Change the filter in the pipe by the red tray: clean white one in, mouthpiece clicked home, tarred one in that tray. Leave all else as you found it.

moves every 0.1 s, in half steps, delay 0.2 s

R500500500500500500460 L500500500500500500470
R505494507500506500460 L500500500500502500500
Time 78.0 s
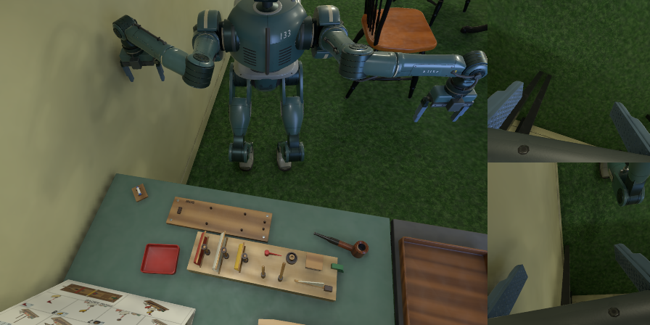C558 R393696470500600499600500497110e454651428 L642698411500600500600500497110e569648426

R514482517499514502460 L500500500500504500500
R526464532496530505460 L500500503500506500500
R538446545493546505460 L499500504500510500500
R545434550491558508467 L499498504497516500500
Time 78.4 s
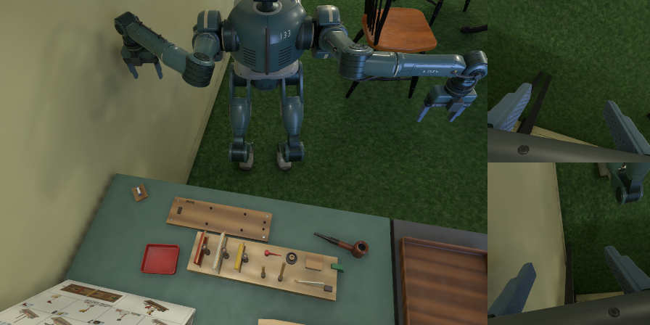C558 R395694473499600499599501489083e454650428 L642698411500600500600500495086e569648426

R544428547490562510500 L498498506497522500500
R542426540490562512500 L498500509497526500500
R539428532489560514500 L497498510499528502500
R532428521486558520500 L497498510499530502500
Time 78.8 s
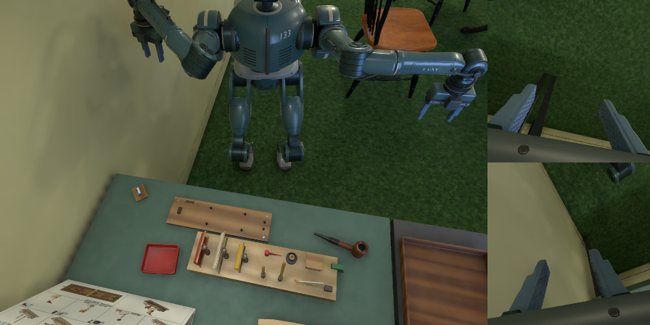C558 R404679483490599494586505449047e456644430 L642698412500600498598500481080e568647426

R527428512485556524500e504504498 L497498513497530500500
R519432495483554527500e512514495 L496498515497530500500
R511436478480550533500e538522495 L496496515499530502500
R503440458478542539500e542540490 L496498515497530503500
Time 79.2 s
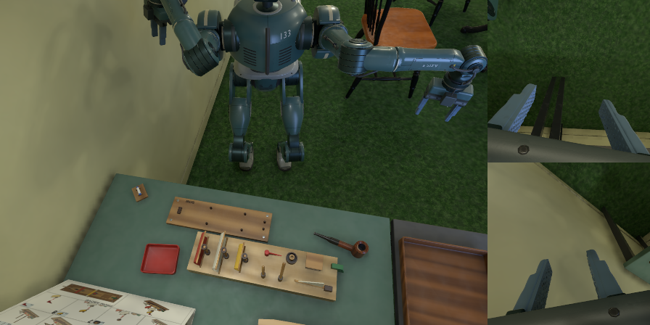C558 R411663487471595491555509417045e458642431 L641698415499600496592500460080e568644427

R496446442477534543500e525564482 L496498517497530503500
R486456426478526546500 L493496521499530502500
R482466412478518546500 L493496521499530502500
R480474401475512547500e533612491 L493496521499530502500
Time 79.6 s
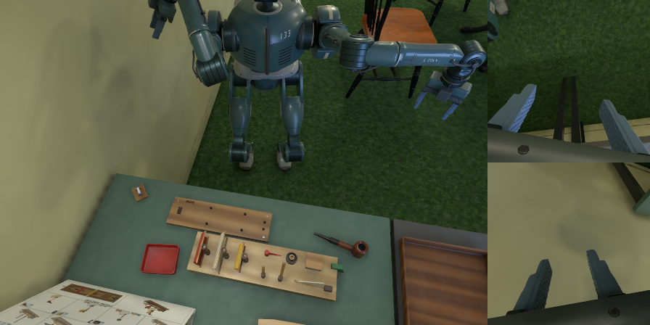C558 R411651477441580489526505403045e465651429 L640697418496600495580500440080e568641429

R478482394475506547500 L495496522499530502500
R479490390474498544500 L494496523499530502500
R477498386476494542500 L492496522497530503500
R483506382473488540500e484634529 L494496523497530503500
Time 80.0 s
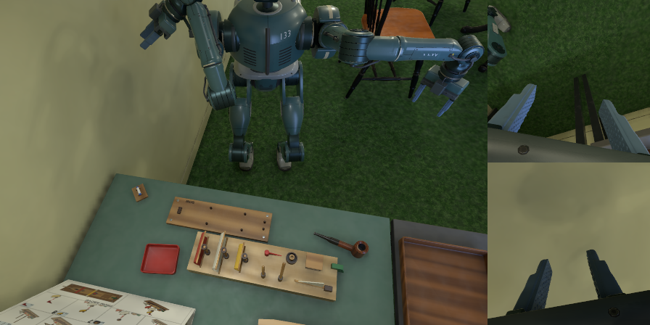C558 R407646455417553482518495402045e469676426 L639696423494600495564500424080e568638430

R487512378472482537500e475634539 L494496526499530502500
R489520377469476531500e477626551 L494494526499530502500
R495526374467470527500 L491494526500530503500
R505532377464462522500 L493496528500530503500
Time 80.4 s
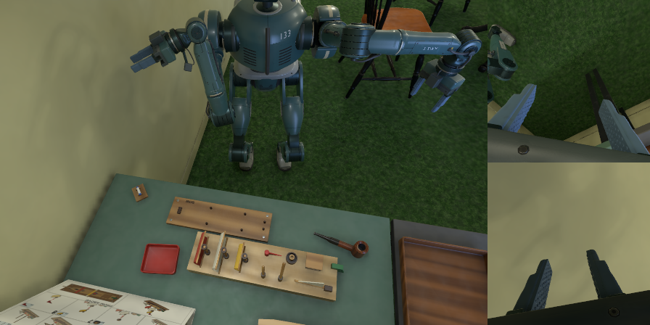C558 R404648429409524466530482406045e466704432 L637695428491600495545500411080e568635432

R514538382463456514500 L493496528500530503500
R523540400466450503500 L493496528500530503500e503478515
R530540416471448497500 L493496528499530504500
R533534434479448491500 L493496528499530504500
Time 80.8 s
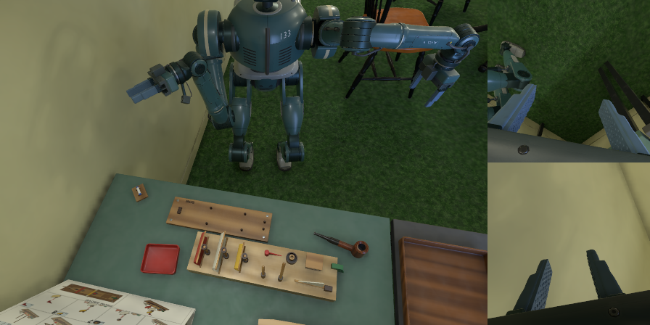C558 R406655403421501438558465426045e464727446 L636694434489599498524500403080e568631434

R535530448489448485500 L493496528500530503500
R539524459501448483500e474502500 L494496526500530503500
R542520465511448480500e471486479 L493494528500530503500
R544516472521450478500e476466457 L494496529500530503500
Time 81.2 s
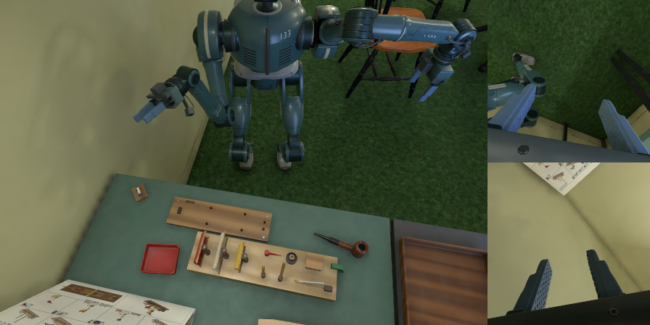C558 R413663390450497414576451458045e462735455 L634693440486599500501500400080e568627437

R543514476531454479500e477448443 L494496526500530503500
R541510482538460479500e478436435 L494496526500530503500
R539508488539466481500 L494494526502530501500
R531506494534476484500 L495496522502528501500
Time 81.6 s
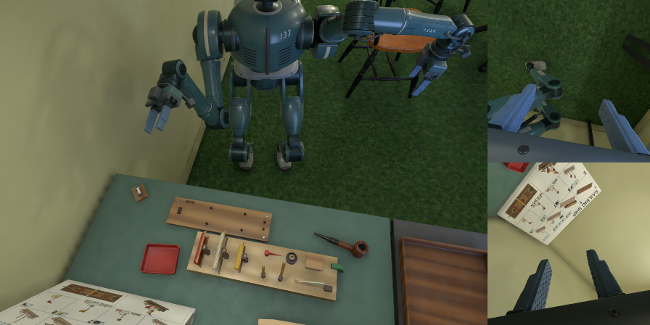C558 R423666384484518403579444477045e457729447 L633692446484599504479500402080e569624440

R520502498525486489500 L496498517500522503500
R514494499515490494500e435486491 L496498515500518503500
R517498498515492494500e357504517 L496498515502518501500
R518510500522492492500e326492533 L496496517502524501500
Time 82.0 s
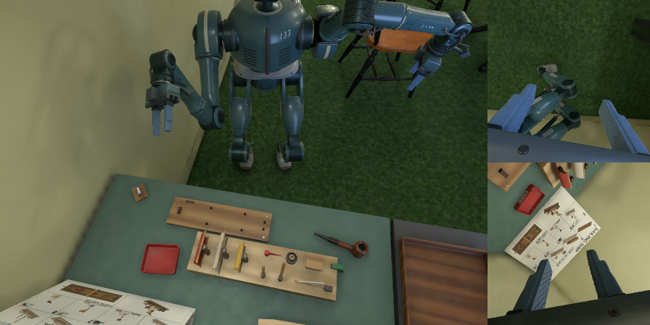C558 R429667382503539408577441477045e454717437 L632691451483598507461500408080e568621442

R523512501527490489500e348466530 L496496520502528501500
R532508503534490487500e373436522 L497496523500528503500
R539506506541492487500e392414515 L496496520500530503500
R544506513548496485500e414398510 L498496519502530501500
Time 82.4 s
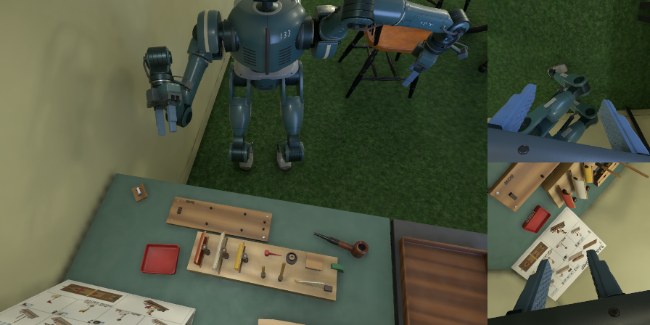C558 R433667383511554416575440472045e423713441 L631691455484598511444500417080e568619445

R547504515551500485500e439396504 L496498517503530503500
R552504519551506485500e462394499 L496498517503530503500
R555502522551514488500e476392498 L497498516502530501500
R557502526550520492500e492396494 L499498514502530501500
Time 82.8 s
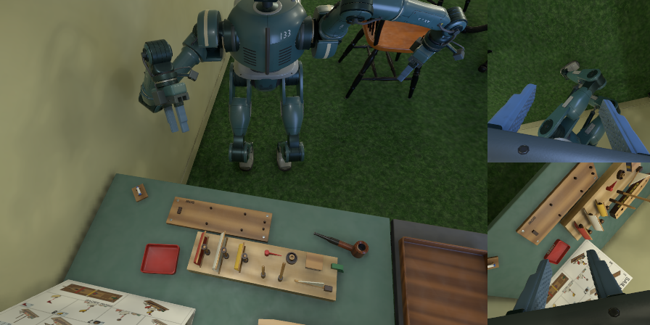C558 R443668385519578440570447453045e405693443 L630690459485598516427500432080e567616447

R558500530548524495500e509400492 L500498513503530503500e498492506
R563500534547530500500e522402489 L500498510503528503500e494490511
R563498536545536506500e535404490 L498498509502524501500
R564496539541540510500e544406490 L499498507500520500500
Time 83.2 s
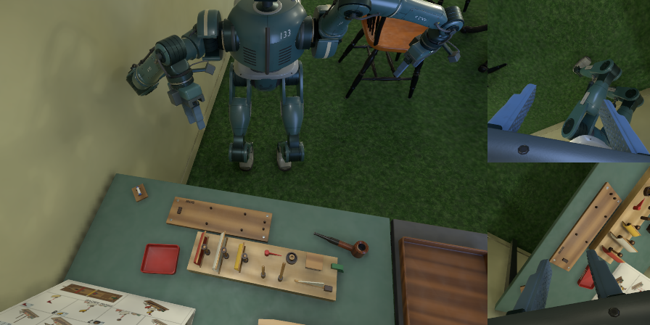C558 R455668391516594470558467426045e403670442 L630690462488597521413500450080e565614450

R559496538535540514500e546420494 L501500506502514501500
R546498530524532512500e539442496 L500500503502510501500
R529500519514520509500e527464499 L500500503500506500500
R514500509507510504500 L499498502
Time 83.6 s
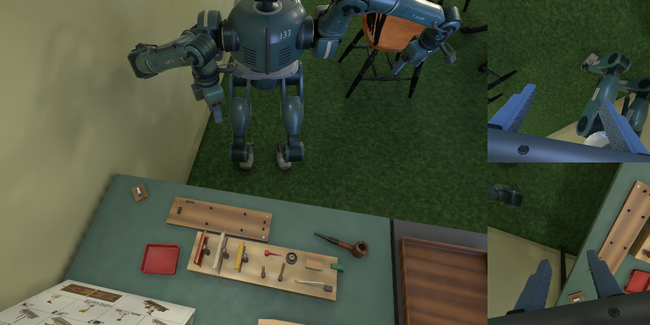C558 R469667400503600496536495407045e412651440 L630689463490597523407500462080e564613452

hold
hold
hold
B501500499
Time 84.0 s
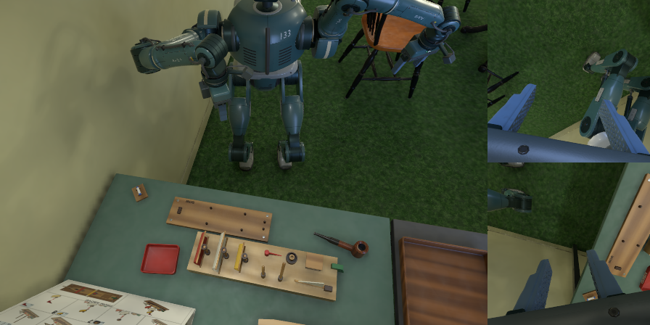C558 R471667401500600501529501404045e416646439 L630689463491597523407500464080e564612452

B504503494
B510507484
B517511472
B523515461
B529519452
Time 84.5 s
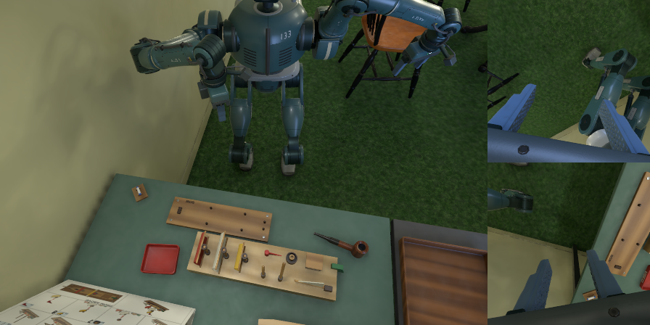C558 R470667400500600500527500404045e415646439 L630689459491597523406500466080e564612449

B535522443
B541524435
B544526430
B547527425
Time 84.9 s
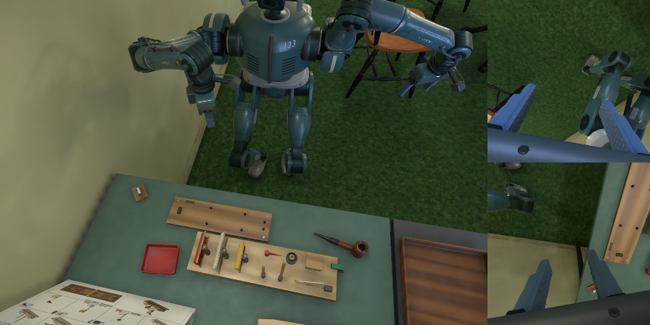C558 R462667395500600500514500401045e413646441 L629689430495597524402500479080e562612430

B548528422
B549529420
B549529421
B548528423
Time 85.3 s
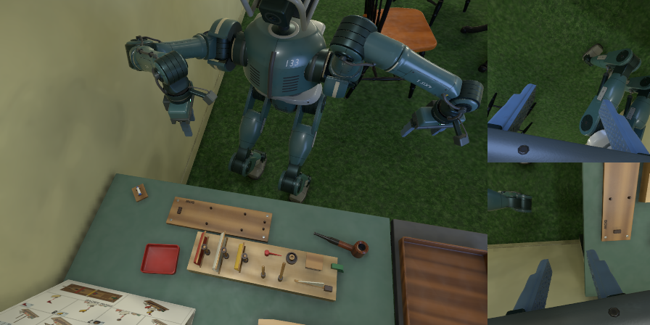C558 R447667387500600500491500400045e410646443 L617689385500597525400500501080e552612400

B546527427
B543525432
B539523438
B533520445
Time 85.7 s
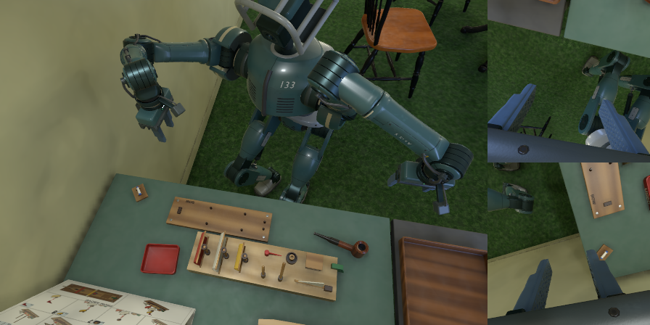C558 R430667383500600500469500405045e407646446 L596689342506597524403500524080e535612371

B527517454
B521514464
B515510476
L502500501500500500500 B508506487
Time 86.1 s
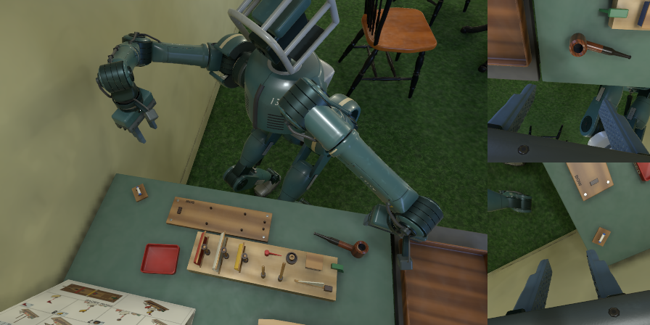C558 R418667383501600500453501412045e405646449 L574689314510597523408500540080e519612353

hold
hold
hold
L498500499
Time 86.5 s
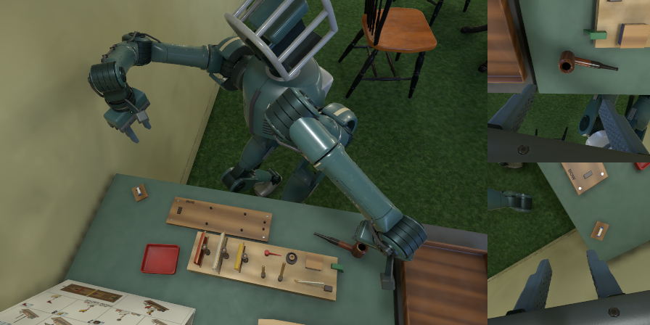C558 R414667383501600500449501414045e405646450 L567689307511597522411500545080e514612349

R500500500
hold
hold
R512502492500498500500e505490497 L502506501
R528506482500494500500e511478493 L503514505
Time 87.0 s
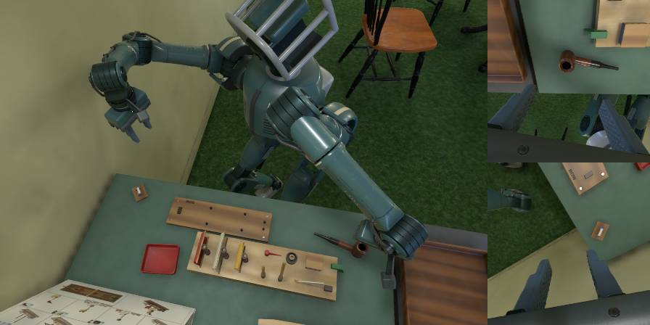C558 R415667383500600500449501414045e405646450 L567689307511597522410500545080e514612349

R555512465498490499500e520464482 L507530511
R576516451498488499500e530456470 L509544515
R591520443498488499500e533466450 L512558517
R598520438498488499500e533484434 L512568520
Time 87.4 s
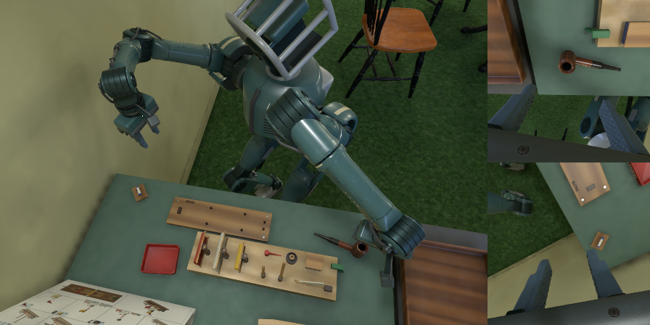C558 R423669378501600500453500411045e408642448 L568694309511597522410500545080e514613348

R599520436498488499500e534494427 L512572520499498502500
R598520438498488499500e541496425 L512572517
R592520441500488497500e543498429 L510562513
R584518445500488497500 L505552509498500499500
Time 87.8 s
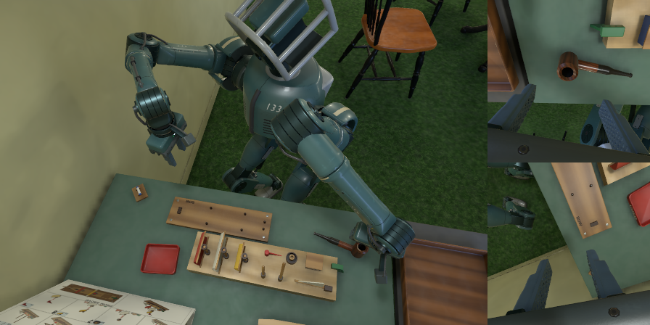C558 R444673365501600500462500408045e415637435 L571708313510597522410499544080e517614343

R563512458498490499500 L502534507
R539508475498492499500 L502520504
R516504490 L500508500
R505502497 L500502500
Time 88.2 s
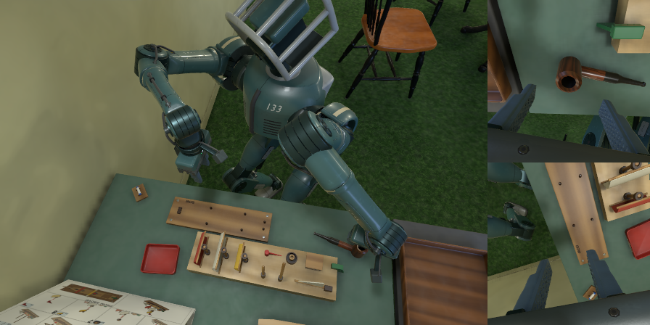C558 R460677354502600500469501405045e424637421 L572718315511597521410500544080e519616337

R500500500 L500500500
hold
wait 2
L500510500500500500482
L502522501498498499500
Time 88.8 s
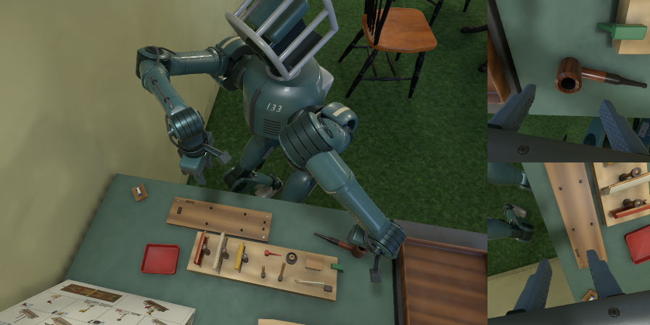C558 R461677354503600500470501405045e425637419 L572719315510597521410500544080e520617336

L503540503497498500500
L503554503497498500500
L504558501
L502550501
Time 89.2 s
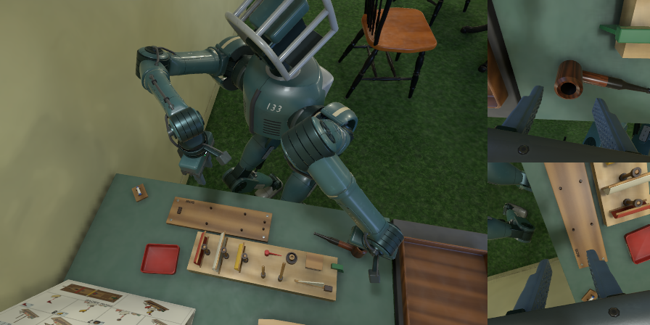C558 R461677354503600500470501405045e425637419 L572724315510597520410501543062e522618333

L500534500
L500518500
hold
hold
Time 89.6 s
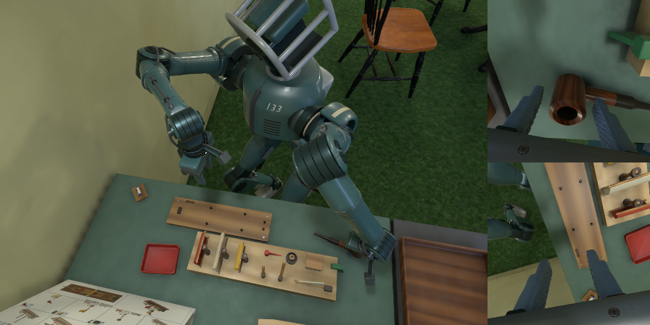C558 R461677354503600500470501405045e425637419 L573734316510597520409501542062e526622326

L500500500499500502460
L500500500499500502460
L500500500500498500460
L500500500501500498460
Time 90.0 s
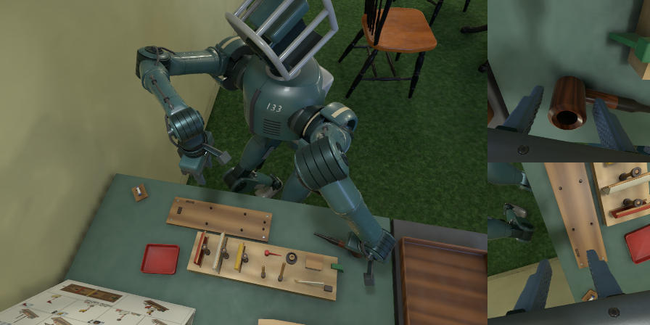C558 R461677354503600500470501405045e425637419 L572735315510598520409501542060e527622326

L500500500500500500460
L500500500500500500490
L500500500500500500490
L500500500500500500490
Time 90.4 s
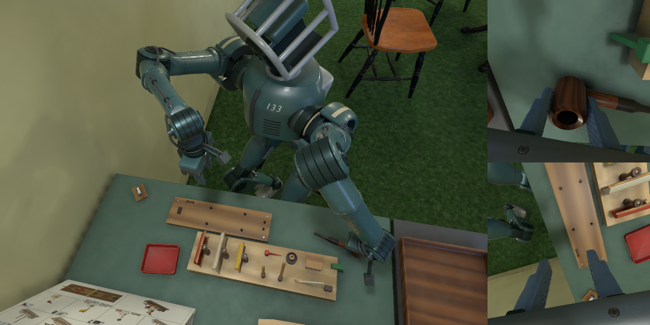C558 R461677354503600500470501405045e425637419 L572735315510598520409501542040e527622326

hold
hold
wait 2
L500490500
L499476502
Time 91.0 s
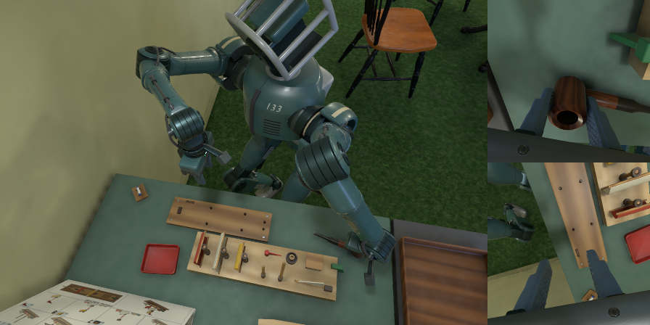C558 R461677354503600500470501405045e425637419 L572735315510598520409501542040e527622326

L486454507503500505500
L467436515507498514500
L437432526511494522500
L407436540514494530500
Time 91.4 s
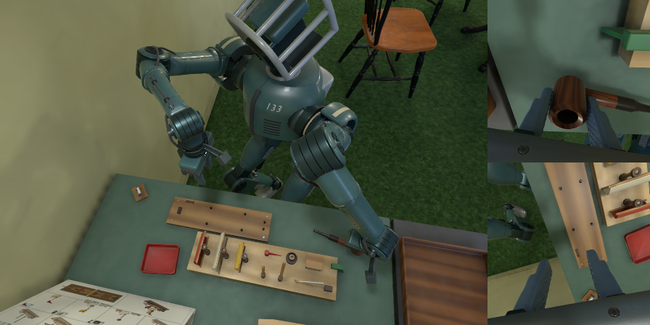C558 R461677354503600500470501405045e425637419 L570728316507597521409498542042e525619330

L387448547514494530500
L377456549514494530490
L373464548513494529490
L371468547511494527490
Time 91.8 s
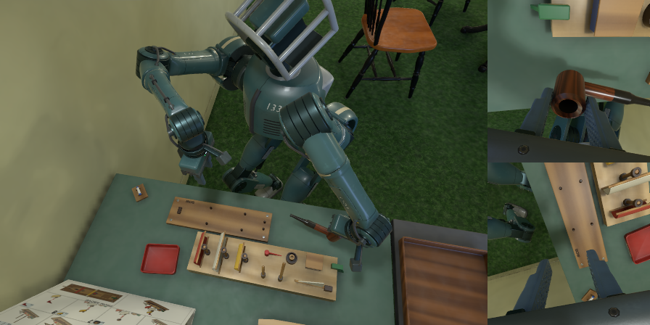C558 R461677354503600500470501405045e425637419 L550715325487595530410476537040e520612344

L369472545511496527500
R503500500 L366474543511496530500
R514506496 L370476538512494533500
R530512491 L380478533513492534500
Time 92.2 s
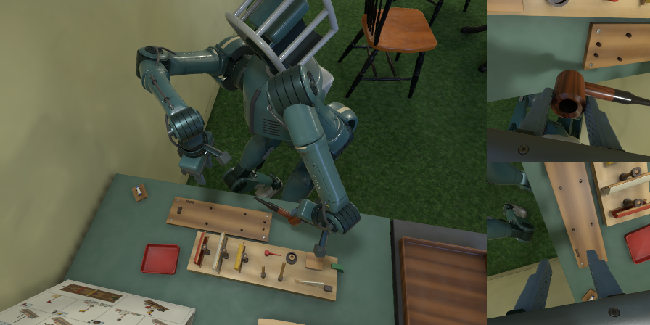C558 R461677354503600500470501405045e425637419 L522709335468587537416456531040e514608359

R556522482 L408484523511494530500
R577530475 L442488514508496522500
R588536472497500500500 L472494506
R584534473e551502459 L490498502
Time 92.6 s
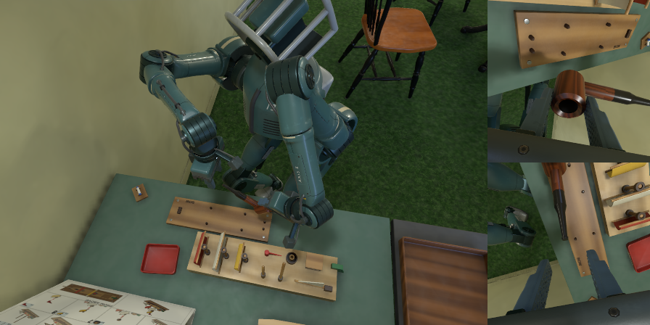C558 R470680351503600500470501405045e428638416 L500705341449575542426437523040e514607366

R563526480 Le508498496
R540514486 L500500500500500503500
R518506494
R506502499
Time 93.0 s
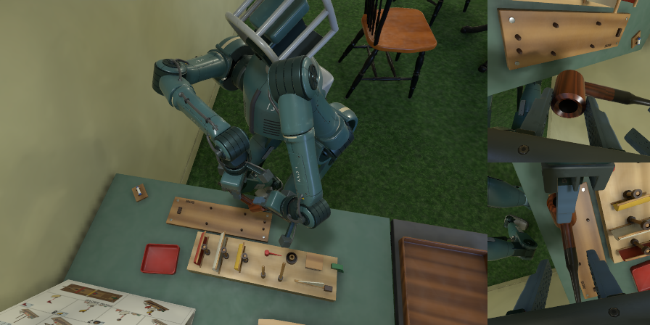C558 R486687346503600499470500405045e439639407 L498704342446573542428434522040e515606365

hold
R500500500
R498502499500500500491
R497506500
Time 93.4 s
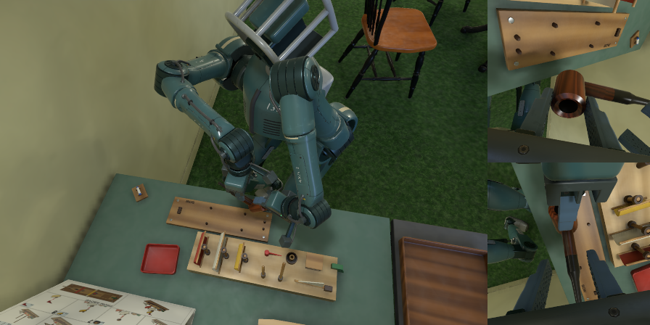C558 R487687346503600499470500405045e440639406 L498704342446573542428434522040e516606365

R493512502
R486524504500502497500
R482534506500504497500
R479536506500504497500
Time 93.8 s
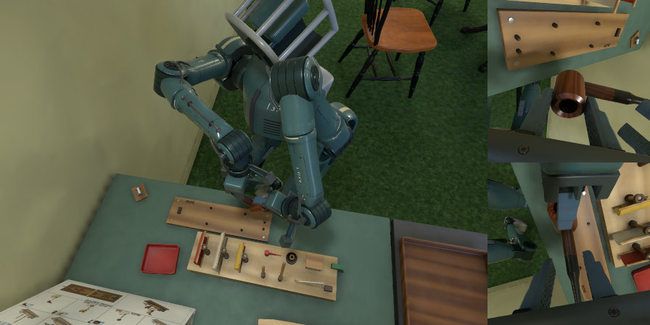C558 R486689346503600499470500405036e439640406 L498704342446573542428434522040e516606365

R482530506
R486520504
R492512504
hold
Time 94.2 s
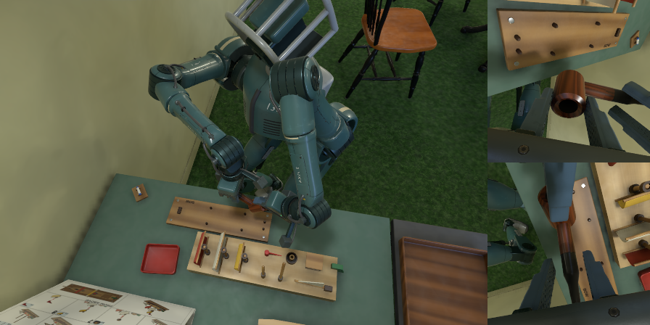C558 R482696347505600498468500405036e434643408 L498704342446573542428434522040e516606365

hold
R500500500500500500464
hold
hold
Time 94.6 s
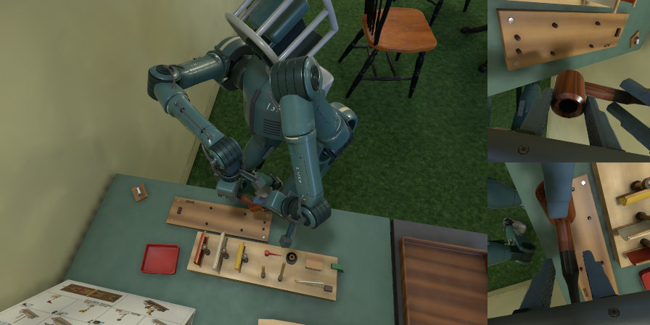C558 R482697347505600498468500405036e433644408 L498704342446573542428434522040e516606365

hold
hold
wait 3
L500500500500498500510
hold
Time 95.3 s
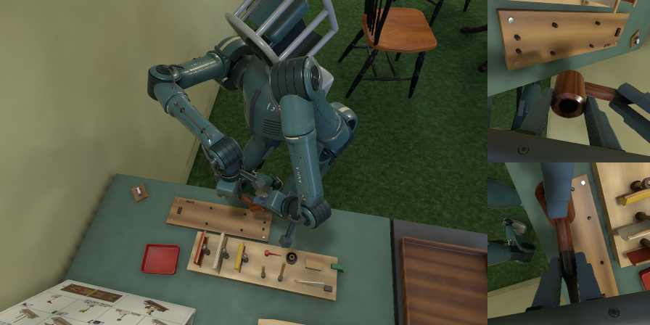C558 R482697347505600498468500405019e433644408 L498704342446573542428434522040e516606365

hold
hold
R501498498
R503496500
R507492498
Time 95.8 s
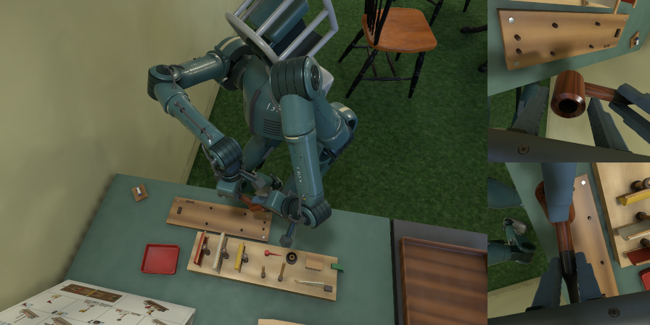C558 R482697347505600499468500405019e433644408 L498704342445573542428434522050e516606365

R510488498
R509488495
R507490498
R504494498
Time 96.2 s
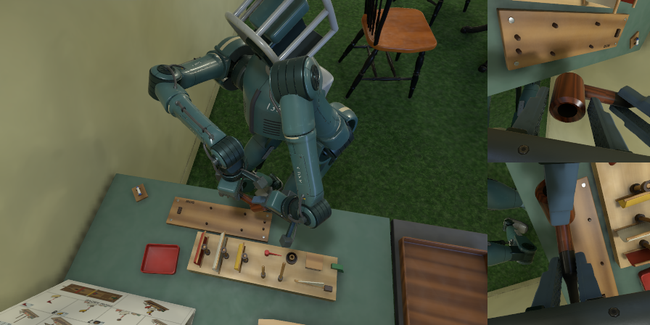C558 R483696347505600499468500405019e434643408 L498704342445573542428434522050e516606365

hold
hold
L500500500500500500460
L500500500500500500460
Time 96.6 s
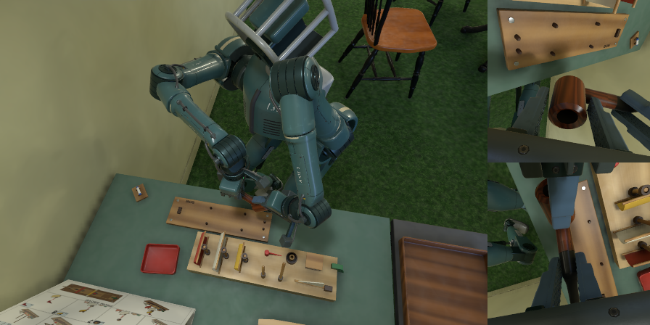C558 R484694346505600499468500405019e435643407 L498704342445573542428434522050e516606365

L500500500500502500460
L500500500500502500490
L500502500500500500490
L500500500500500500490
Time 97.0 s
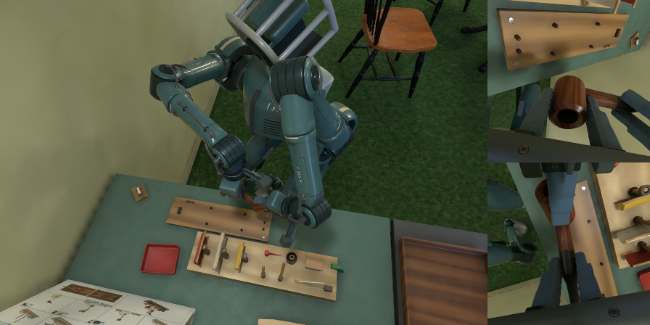C558 R484694346505600499468500405019e435643407 L498704342446573542428434522041e516606365

L500500500
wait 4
R499496502
R493494502
R488488505
R481482508
R476478507
